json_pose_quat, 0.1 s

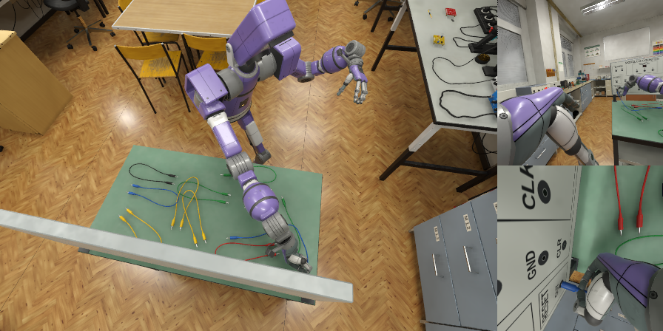R 798 -288 119, 96 22 -15, -12 -14 -98, 0, tips 17 37 105, 19 52 107, 7 43 69, -10 40 61. L 375 345 227, 21 -62 -75, -88 21 -43, 96, tips 15 12 123, 21 -106 124, 4 -106 125, -13 -107 122. Base. Camera 748 -472 1018, -41 27 -87, 61 79 -4
{"right": {"position": [0.798, -0.288, 0.119], "rotation": [0.486, -0.619, 0.439, -0.433], "gripper": 0.000, "thumb": [0.017, 0.037, 0.105], "index": [0.019, 0.052, 0.107], "middle": [0.007, 0.043, 0.069], "ring": [-0.010, 0.040, 0.061]}, "left": {"position": [0.375, 0.345, 0.227], "rotation": [0.094, 0.529, -0.772, 0.340], "gripper": 0.096, "thumb": [0.015, 0.012, 0.123], "index": [0.021, -0.106, 0.124], "middle": [0.004, -0.106, 0.125], "ring": [-0.013, -0.107, 0.122]}, "base": [0.000, 0.000, 0.000]}

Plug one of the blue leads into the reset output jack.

{"right": {"position": [0.805, -0.298, 0.119], "rotation": [0.486, -0.618, 0.439, -0.435], "thumb": [0.020, 0.052, 0.096], "index": [0.023, 0.037, 0.097], "middle": [0.007, 0.043, 0.066], "ring": [-0.010, 0.041, 0.058]}, "left": {"position": [0.377, 0.344, 0.227]}}
